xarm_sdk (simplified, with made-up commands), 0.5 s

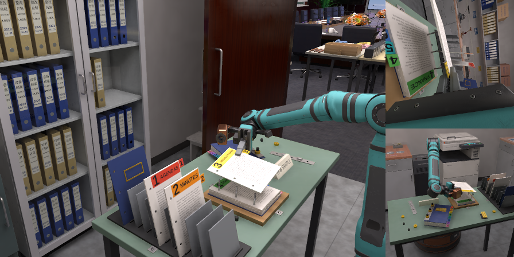R 513 191 140, -47 85 -23, -11 20 97, 4. Base. Camera -248 1011 695, 72 -58 -38, -62 -78 0
arm.set_servo_cartesian([513.4, 191.4, 140.1, 103.0, 0.0, -151.1])
arm.set_gripper_position(28)
base.move(0.0, 0.0, 0.0)

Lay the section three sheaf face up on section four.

arm.set_servo_cartesian([507.2, 185.7, 118.1, 102.4, -3.4, -151.3])
arm.set_gripper_position(0)
base.move(0.0, -0.1, 0.0)
